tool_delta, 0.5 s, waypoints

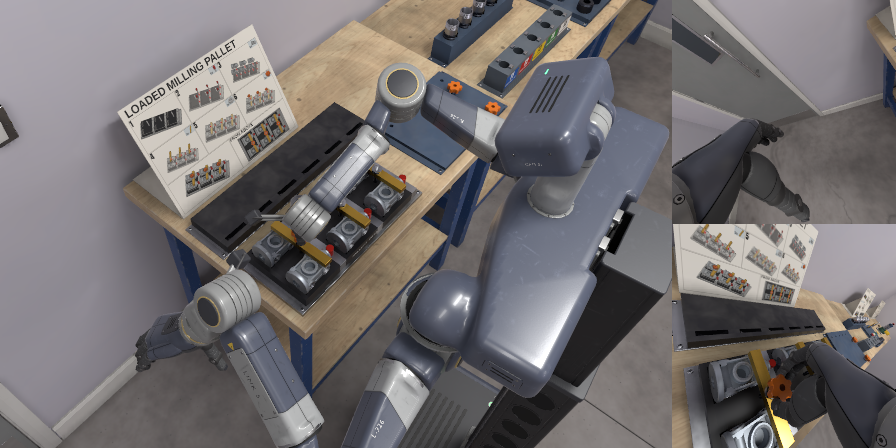R -42 1110 782, -1 100 0, -1 0 100, 29, tips 13 24 124, 23 69 125, 6 68 125, -11 43 56, -22 42 51. L -211 943 413, 7 99 -13, 97 -10 -24, 96, tips 15 12 123, 21 -106 124, 4 -106 125, -13 -107 122, -28 -104 102. Base. Camera 1215, 3 81 59, 100 -3 0

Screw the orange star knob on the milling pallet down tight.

R500501500500499478508t500495500i500505500m500504500r500500500l500500500 L500500500 B500500500
